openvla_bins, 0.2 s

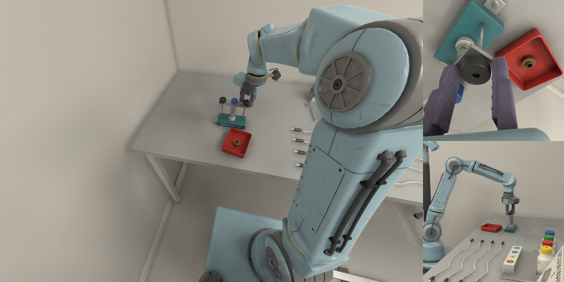R 142 -141 568, 1 61 79, 66 60 -46, 33. Camera 490, 0 -61 -79

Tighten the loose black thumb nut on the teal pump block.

128 125 130 128 97 88 118
